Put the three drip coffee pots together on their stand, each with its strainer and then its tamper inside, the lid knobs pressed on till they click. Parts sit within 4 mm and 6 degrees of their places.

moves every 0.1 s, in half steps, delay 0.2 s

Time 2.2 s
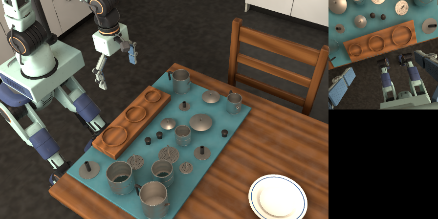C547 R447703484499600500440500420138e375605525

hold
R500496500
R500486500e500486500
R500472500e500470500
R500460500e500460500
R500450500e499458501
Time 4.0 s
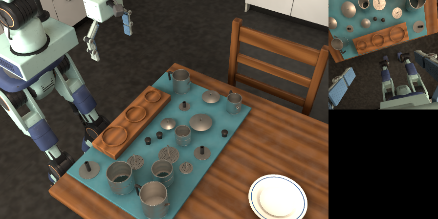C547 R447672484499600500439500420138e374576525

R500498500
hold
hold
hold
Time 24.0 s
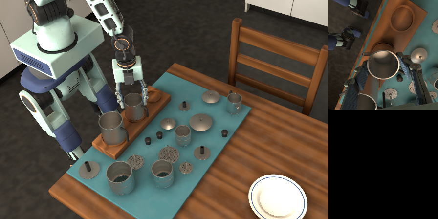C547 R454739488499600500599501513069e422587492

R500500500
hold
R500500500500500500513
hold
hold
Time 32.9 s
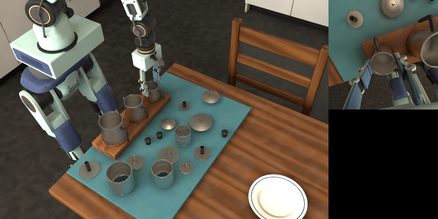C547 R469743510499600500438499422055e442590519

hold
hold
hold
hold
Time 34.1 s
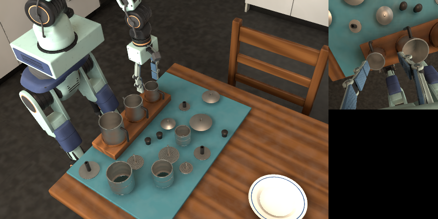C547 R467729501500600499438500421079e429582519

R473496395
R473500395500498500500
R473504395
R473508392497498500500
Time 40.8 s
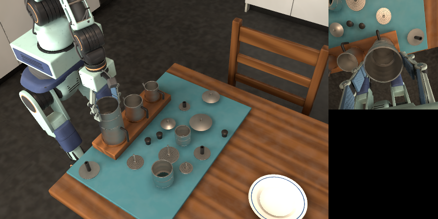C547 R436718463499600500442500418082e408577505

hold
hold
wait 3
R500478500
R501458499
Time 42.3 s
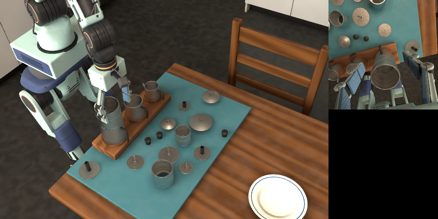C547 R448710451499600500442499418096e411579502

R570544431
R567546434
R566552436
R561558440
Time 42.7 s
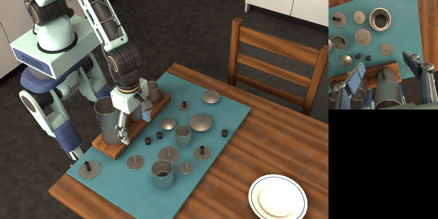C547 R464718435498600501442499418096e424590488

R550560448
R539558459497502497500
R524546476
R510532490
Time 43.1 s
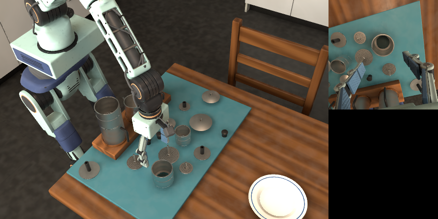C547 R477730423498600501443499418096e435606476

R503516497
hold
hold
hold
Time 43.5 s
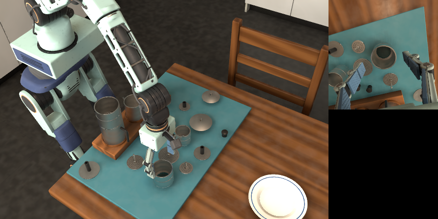C547 R480738419499600500442499419096e438612473

hold
R499514499500500500490
R497530500
R497540500
R500542500
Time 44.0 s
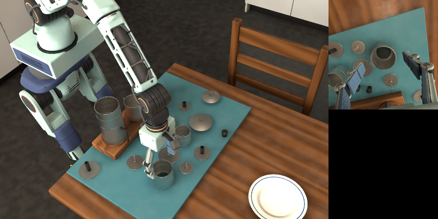C547 R480739419499600499442499419096e438613473

R500534500
R500524500
R500512500
hold
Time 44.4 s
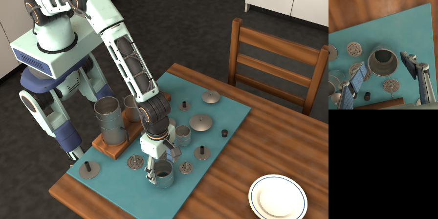C547 R480747419499600500442499419086e440618470

hold
R500500500500500500474
hold
hold
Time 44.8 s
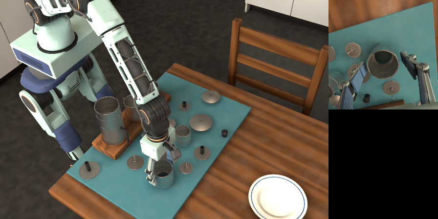C547 R480749419499600499442499419086e440619470

hold
hold
hold
hold
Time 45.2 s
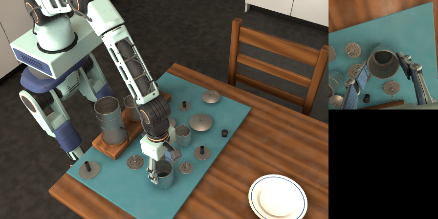C547 R480749419499600499442499419069e440619470

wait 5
R497484506
R496468513
R488452534
R481446558e487434547
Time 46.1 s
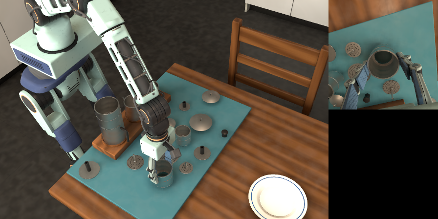C547 R479748420499600500442499419069e440618470

R475442575e484428558
R471442582
R469446586
R469448589
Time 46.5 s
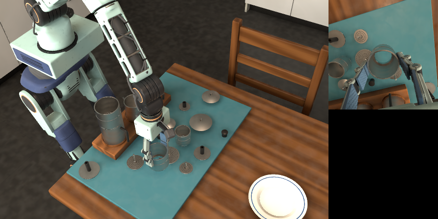C547 R476737431500600499442499419069e437604480

R469450589
R469452589501498501500
R468454590
R468456593
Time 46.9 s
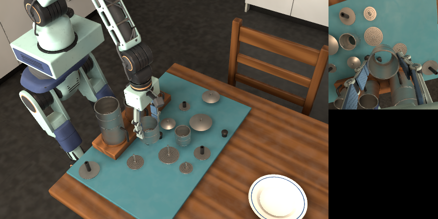C547 R469725450500600499442499419069e429589494

R468462593
R468470593
R471482585
R477496570
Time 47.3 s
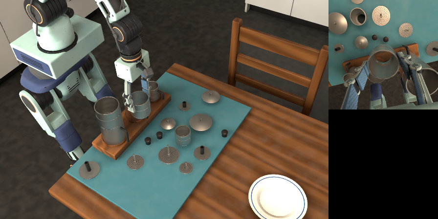C547 R461716470500600499442499418069e418579509

R487510544
R493518521501500501500
R499514507
hold
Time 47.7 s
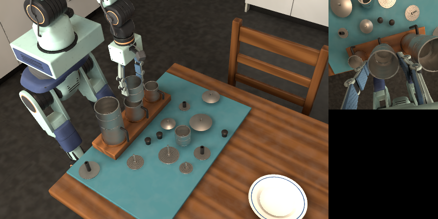C547 R456714485500600499442499418069e411575516

hold
hold
hold
R490510507
R483520511
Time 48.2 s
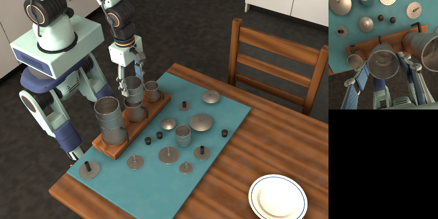C547 R456716486499600499442499418069e412576516

R487524507
R494524503
R500522500
R501518499
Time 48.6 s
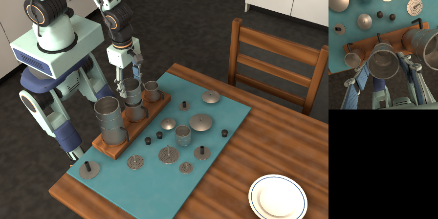C547 R453720488499600499442499418069e414576515

R501510499
hold
hold
R500500500500500500513
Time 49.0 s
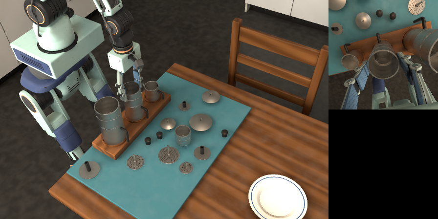C547 R453724488499600499442499418069e417578513

hold
hold
hold
hold
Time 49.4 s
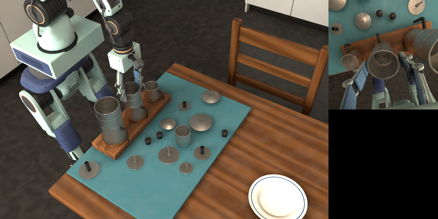C547 R453724488499600499442499418080e417578513

hold
R500478500
R501458499
R506452494
R519460487
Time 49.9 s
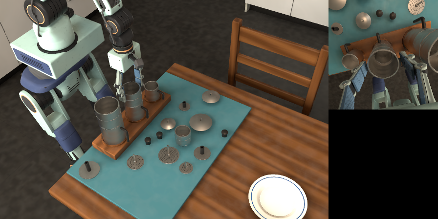C547 R453722488499600499442499418082e416577514

R544484471
R568506456
R580524447
R583536444
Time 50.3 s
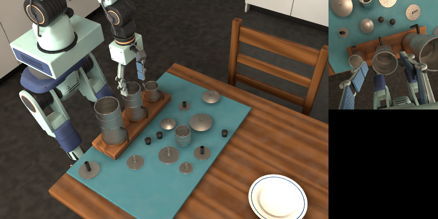C547 R458714484499600499442499418082e413576515

R581544446
R581548446
R580554447
R574556450
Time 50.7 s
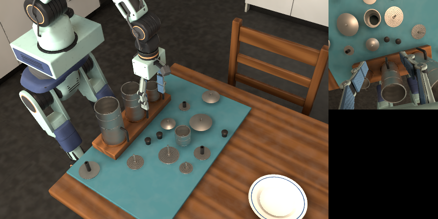C547 R476721473498600500442499418082e429585505

R564556457500500497500
R551552467
R533542479
R517530489
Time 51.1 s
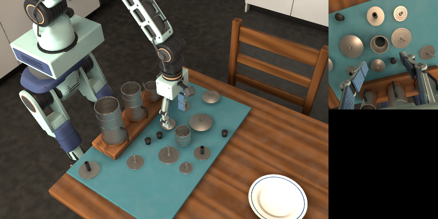C547 R492733462498600500442499418082e444599496

R506516494
hold
hold
R500498500
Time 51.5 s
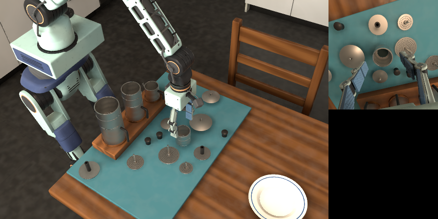C547 R497740459499600500442499418082e448606493

hold
hold
R501514501500500500490
R500530503
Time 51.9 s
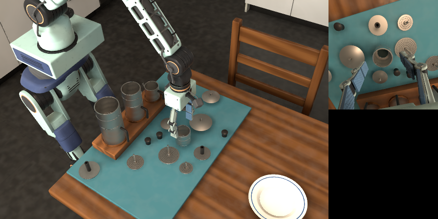C547 R497740459499600500442499418082e448606493

R500540503
R500542500
R501534499
R500524500
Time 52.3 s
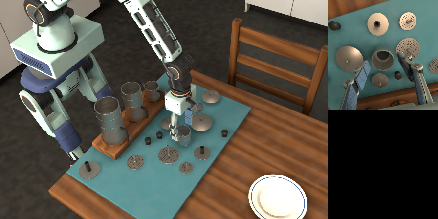C547 R497747459499600500443499418072e450609491

R500510500
hold
R500500500
R500500500500500500474
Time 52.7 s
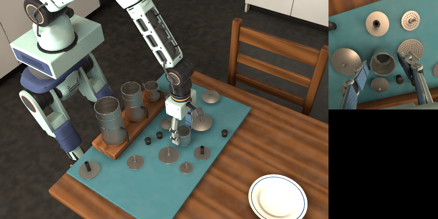C547 R497751459499600500443499418072e452612490

hold
hold
hold
hold
hold
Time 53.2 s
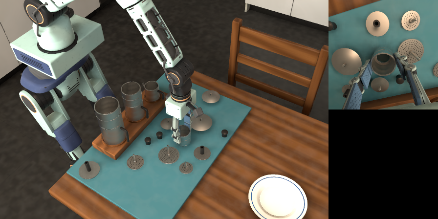C547 R497751459499600500443499418055e452612490

hold
hold
R499486501
R496470510
R487456530
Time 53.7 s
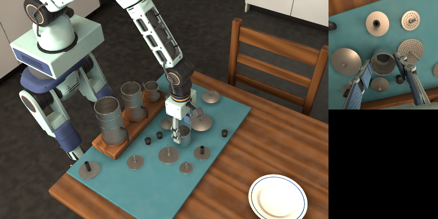C547 R497751459499600500443499418055e452612490

R475450549
R467448563
R462448570
R462450576
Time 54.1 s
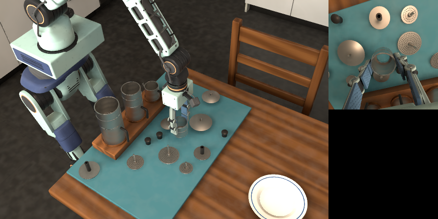C547 R494743465500600499442499418055e448604495

R461452577
R460454579
R460458579
R459462579
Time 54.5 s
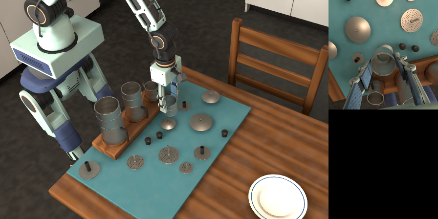C547 R486731481500600499442499418055e439591507

R460466576
R464474569500500503500
R470486558
R480500539
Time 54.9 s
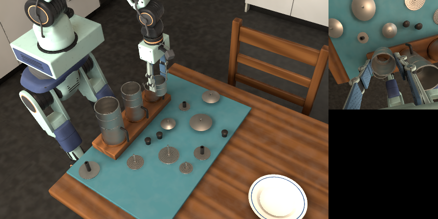C547 R476723498500600499442499418055e428581517

R490508521
R497508508
hold
hold
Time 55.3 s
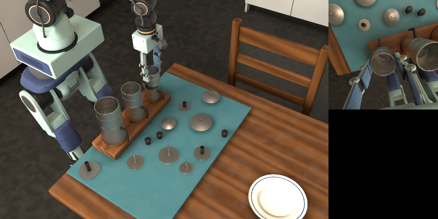C547 R472722507499600499442498418055e424579522

R500498500
hold
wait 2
R493510507
R486520514501500499500
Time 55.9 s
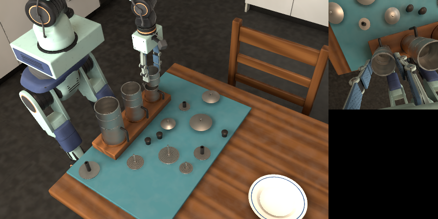C547 R472722508499600499442499418055e425579522

R489524511
R496522504
R497522500501500501500
R499518499
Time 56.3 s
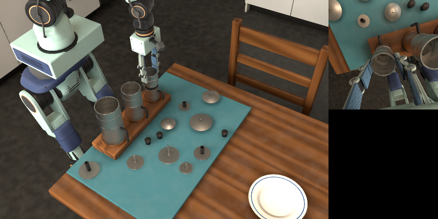C547 R469726510500600500442499418055e426580522

R500510500
R500504500
hold
hold
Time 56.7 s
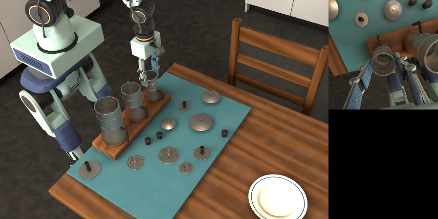C547 R469729510499600500442499418055e430582521

R500502500500500500513
hold
hold
hold
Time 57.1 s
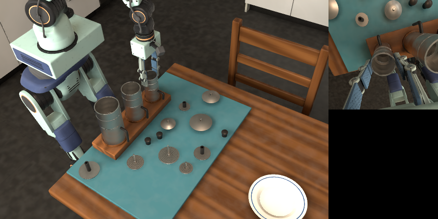C547 R469730510499600500442499418057e430582521

hold
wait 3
R500478500
R501458499
R504452493
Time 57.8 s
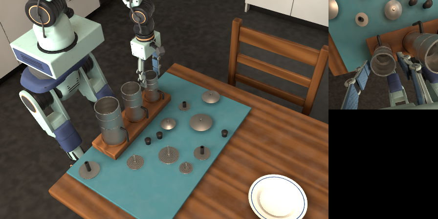C547 R469730510499600500442499418068e430582521

R513458479500500500464
R530472451
R540492424
R538516410
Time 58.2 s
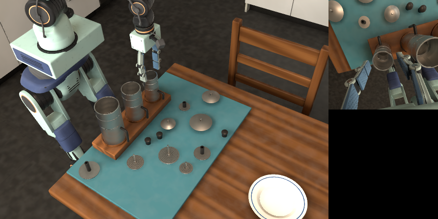C547 R471720508499600500442500418066e422578522

R531532406
R522542405
R517546405
R514546403
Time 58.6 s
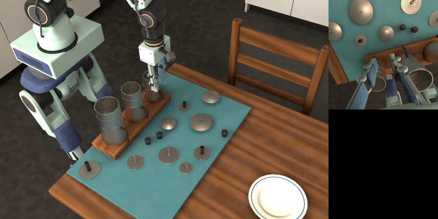C547 R479722489499600501442500418032e430584513

R512544401
R510542401
R508538405
R507530412
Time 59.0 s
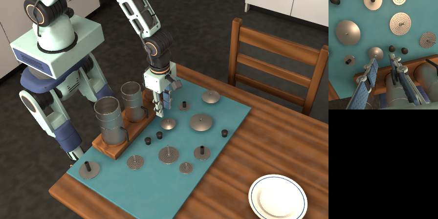C547 R482733468498600501442500418032e439593499

R505524425
R505518448
R505512468
R503506486
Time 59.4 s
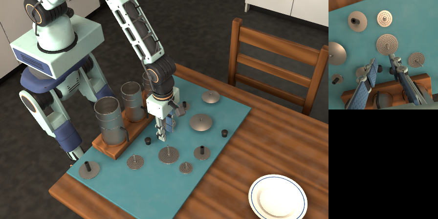C547 R484740449498600501442500418032e442603487

R500502497
hold
hold
hold
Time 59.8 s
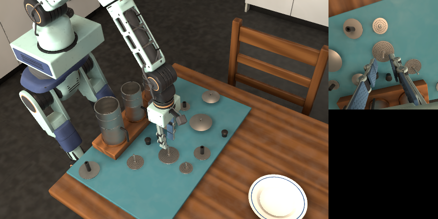C547 R484742444499600500442500418032e442606484

hold
R500518500500500500488
R500534500
R501536499
R500528500
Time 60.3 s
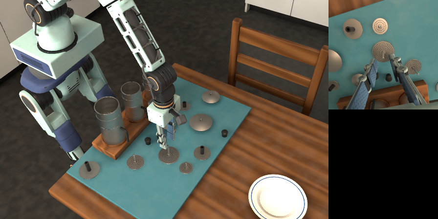C547 R484743445499600500442499418030e443606484

R500514500
R500504500
hold
R500500500500500500480
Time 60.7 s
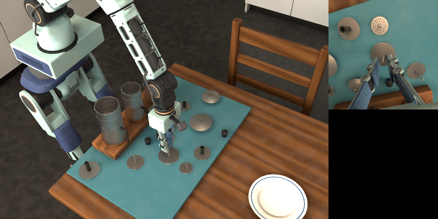C547 R484749444499600500442499418020e445610482

hold
hold
hold
hold
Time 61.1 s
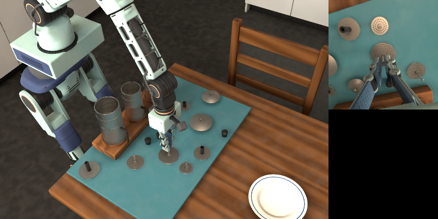C547 R484749444499600500442499418006e445610482

hold
hold
hold
R499478501
R496454501
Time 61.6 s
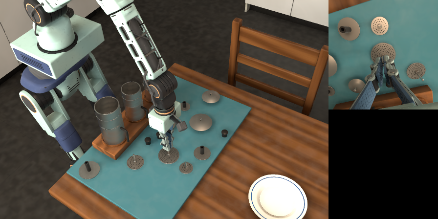C547 R484749444499600500442499418004e445610482

R489426503
R482410507
R472402511
R460406514
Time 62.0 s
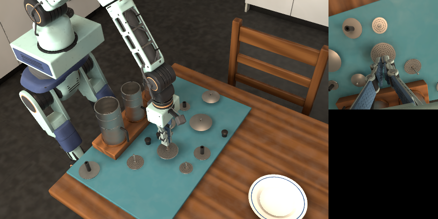C547 R483740445499600500442499418004e441604485

R453406515
R447410518
R442414521500500503500
R436418523
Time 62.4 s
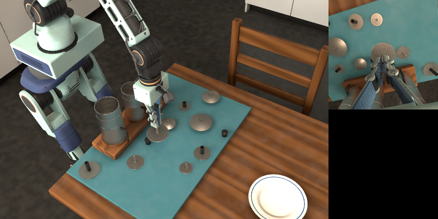C547 R475718448500600500442500418004e429589494

R432426525
R428434526
R418452530
R411472534
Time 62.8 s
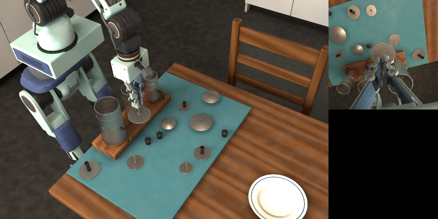C547 R462700453499600499442499418004e414578505

R418496533
R429512527
R453516518500500503500
R472514511
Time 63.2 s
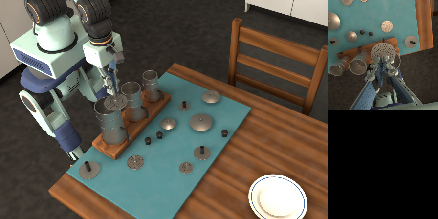C547 R443693460500600500442500418004e399573517

R486508505
hold
hold
hold
